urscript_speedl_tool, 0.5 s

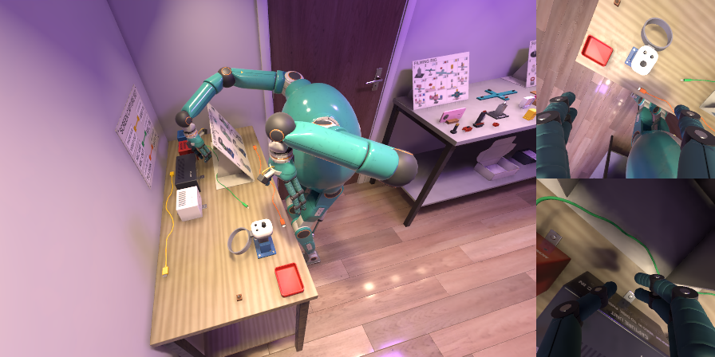R -381 750 960, 12 99 7, 84 -6 -53, 23, tips 0 -20 145, 12 20 146, -12 19 146. L 9 542 493, 0 100 0, -65 0 76, 126, tips 0 75 145, 12 -74 147, -12 -74 147. Base. Camera 837, -5 69 72, 100 7 0

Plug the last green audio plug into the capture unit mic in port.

speedl(in_tool([-0.138, 0.181, -0.013, -0.05, 0.08, -0.85]), a=5) # right
rq_move(209) # right
set_thumb([0.000, 0.000, 0.000]) # right
set_index([0.000, 0.000, 0.000]) # right
set_middle([0.000, 0.000, 0.000]) # right
speedl(in_tool([0.000, 0.000, 0.000, 0.00, 0.00, 0.00]), a=5) # left
rq_move(0) # left
set_thumb([0.000, 0.000, 0.000]) # left
set_index([0.000, 0.000, 0.000]) # left
set_middle([0.000, 0.000, 0.000]) # left
set_base([0.000, 0.000, 0.000])
